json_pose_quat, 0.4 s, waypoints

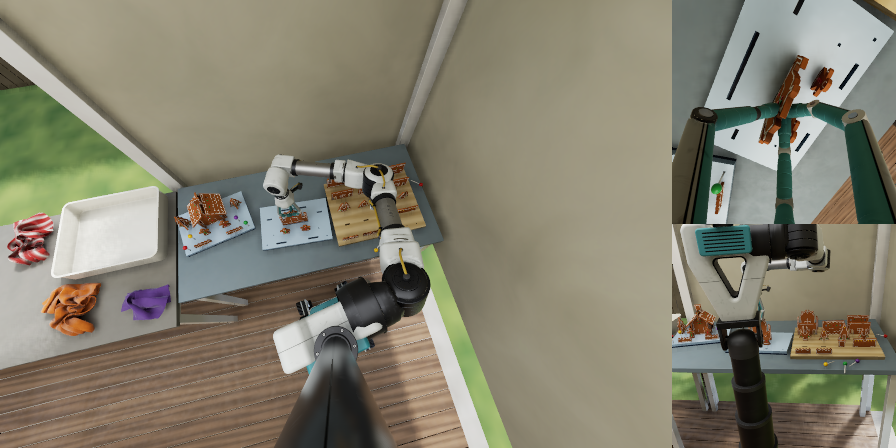R 531 -22 126, -1 -2 -100, -97 26 0, 2, tips 0 -11 199, 6 2 198, -3 3 199. Base. Camera 28 -29 1185, 33 -14 -93, -40 -92 0
{"arm": {"position": [0.531, -0.022, 0.126], "rotation": [0.010, 0.609, -0.793, 0.008], "gripper": 0.002, "thumb": [0.000, -0.011, 0.199], "index": [0.006, 0.002, 0.198], "middle": [-0.003, 0.003, 0.199]}, "base": [0.000, 0.000, 0.000]}

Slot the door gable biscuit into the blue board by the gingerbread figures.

{"arm": {"position": [0.530, -0.019, 0.123], "rotation": [0.010, 0.606, -0.795, 0.007], "gripper": 0.019, "thumb": [0.000, 0.013, 0.189], "index": [-0.004, -0.012, 0.191], "middle": [0.011, -0.018, 0.188]}}
